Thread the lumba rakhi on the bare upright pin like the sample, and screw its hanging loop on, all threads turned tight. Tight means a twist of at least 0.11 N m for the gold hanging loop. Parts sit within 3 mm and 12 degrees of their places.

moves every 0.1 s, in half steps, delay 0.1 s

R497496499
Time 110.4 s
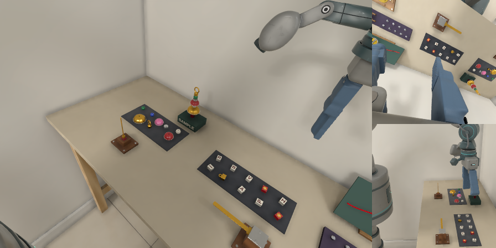C540 R568553314500600499413500550090e502431277

R489496504
R476496514502498499496
R455494530503494498500
R435492544506492499500
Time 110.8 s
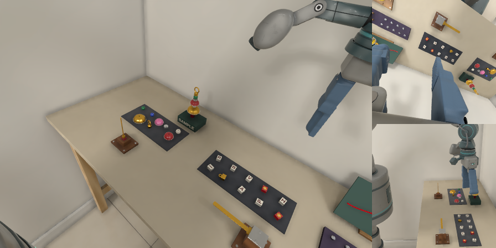C540 R563553318500600500412500548086e499430278

R421490555506492499500
R414492559506490499495
R411490563507490501500
R410490562509490500497
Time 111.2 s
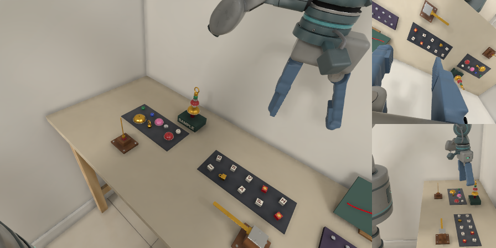C540 R546551330501600505409499542081e490425282

R410490562509488500500
R409490562509488500497
R411492563507490501500
R410492562507490502500
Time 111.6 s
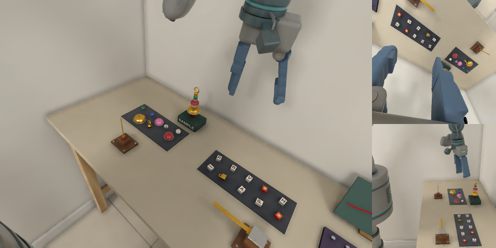C540 R528550343501599510406497534075e480421285

R410490563509490501500
R410490563509490501495
R411490563509488501500
R410490563509488501497
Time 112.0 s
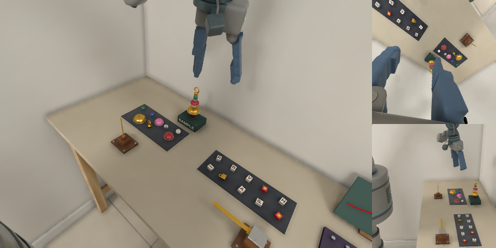C540 R511549355500599515404496528070e473420288

R411490560509488502500
R410490560507490502497
R410492562507490503500
R411492562509488502500
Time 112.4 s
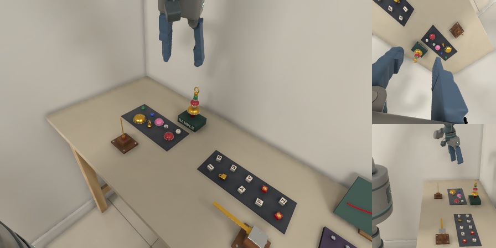C540 R490547370498598520402494519064e463420293

R412490562509488502500
R413490562508488501495
R414490560508490501500
R417492557508490503500
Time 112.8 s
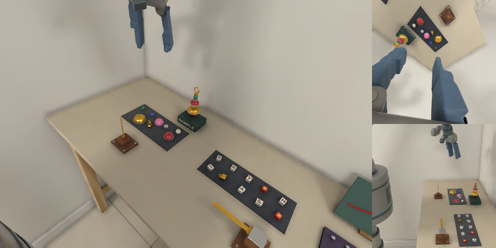C540 R472546384496597525401493510059e456421298

R429492546506492503500
R447492535506492503500
R464494523
R479496513504496502500
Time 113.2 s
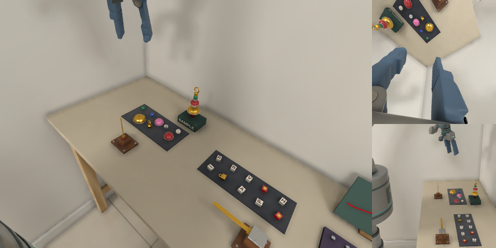C540 R460545393493596528401491505059e451423302

R488496507
R496496500
hold
hold
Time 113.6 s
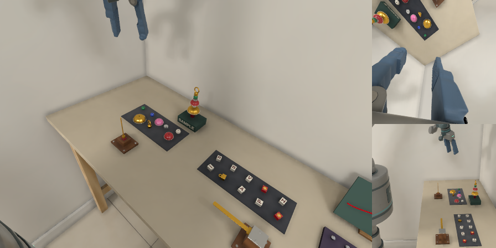C540 R458545394492595529400491504059e450423302

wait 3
R502494496
R502494494
hold
hold
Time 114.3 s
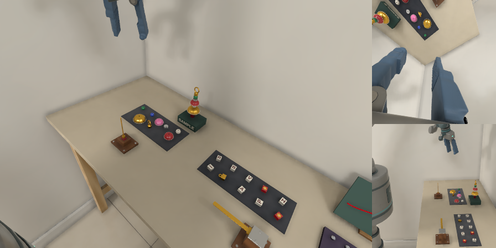C540 R458544393492595529400491504059e450423302

hold
R502500498
R502506496e500512504
R500514496e500522504
R500524496e500532502
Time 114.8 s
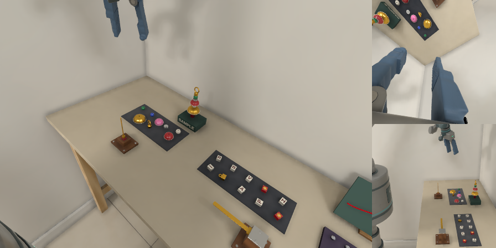C540 R458546393492595529400491504059e451425302

R500534498e500540504
R502544498e502546506
R502550498e503550510
R502546496e502548508
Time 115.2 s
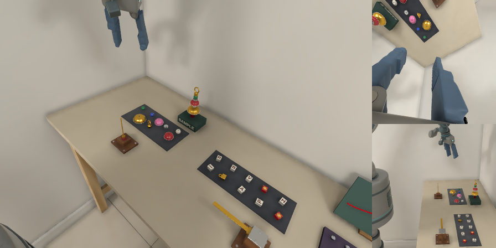C540 R458555394492595529400491504059e451434303

R500540496e500546504
R500536496e500544502
R500538496e500546504
R502540498e500546504
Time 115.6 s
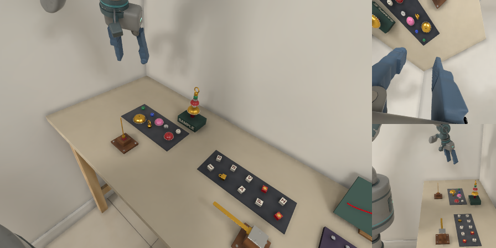C540 R458563393492595529400491504059e451441303

R502538498e500546504
R500540498e500546504
R500540496e500546504
R500540496e500546504
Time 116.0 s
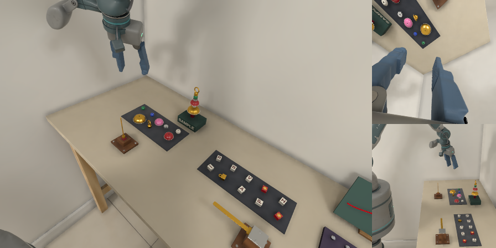C540 R458572393492595529400491504059e451450303

R502540498e502546504
R502538498e500546504
R502538498e500546504
R500538496e500544504
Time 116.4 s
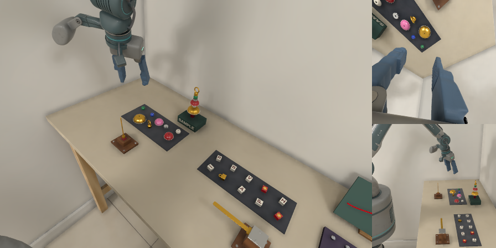C540 R458581393492595529400491504059e451459303

R500536496e500544504
R500540498e500544504
R500538498e500546504
R500540498e500546504
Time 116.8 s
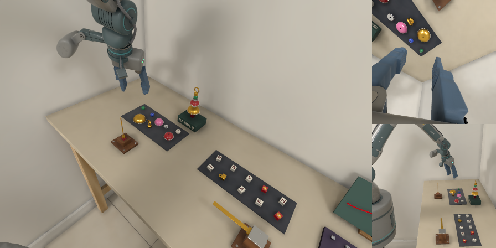C540 R458591393492595529400491504059e451470303

R502538498e500546504
R502538498e500544504
R502536496e500542502
R500534496e500542500
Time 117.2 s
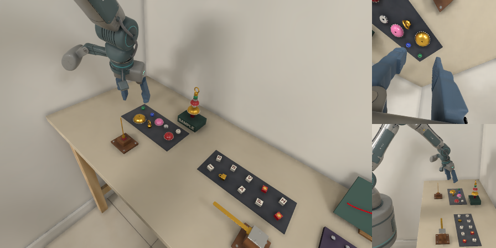C540 R458600393492595529400491504059e451479303

R500528498e500542498
R500518498e500530500
R500506498e500516502
hold
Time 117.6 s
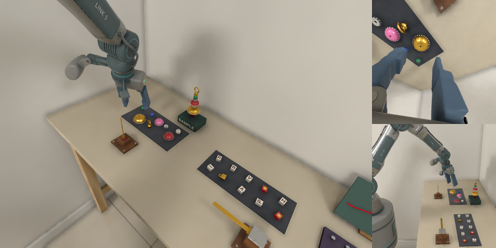C540 R458606393492595529400491504059e450484302

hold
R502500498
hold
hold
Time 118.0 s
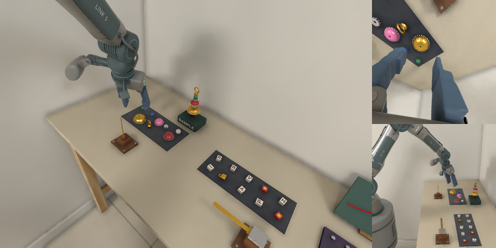C540 R458606393492595529400491504059e450485302

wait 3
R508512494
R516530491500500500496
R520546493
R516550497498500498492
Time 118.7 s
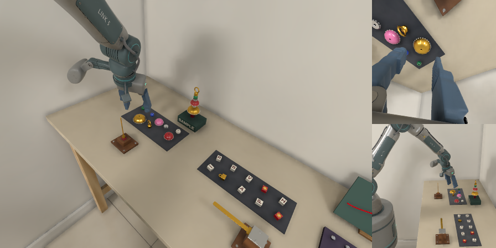C540 R460610393492595529400491504059e452487305

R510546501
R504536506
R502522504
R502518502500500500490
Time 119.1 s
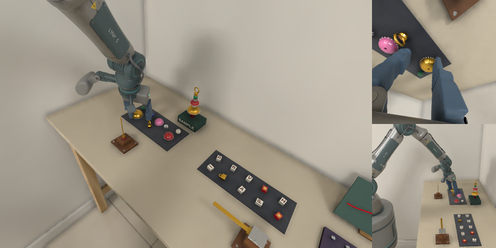C540 R462618393493596528400492504051e453491309

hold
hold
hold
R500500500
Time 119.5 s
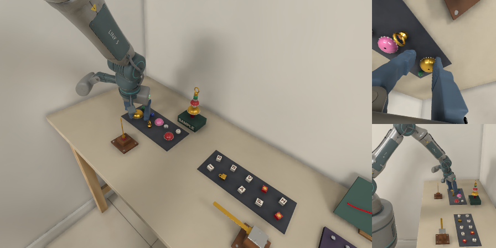C540 R462618394493595529400491504041e454491309

R500484502498502500504
R496470508500514500500
R493464510500528500511
R489476517500544500500
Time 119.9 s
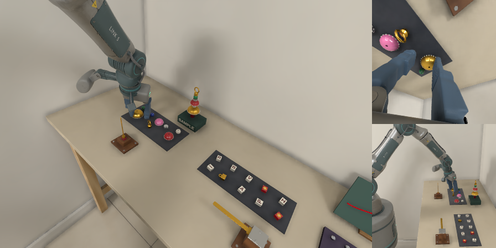C540 R462615395495596529401491511047e452489307

R488490526500554500504
R489498523502550500500
R492498518502540499500
R495498509501526502500
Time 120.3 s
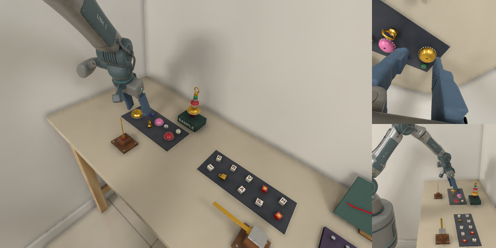C540 R460613400506596529410492544056e447491310

R497498504501516502500
hold
R499496498
hold
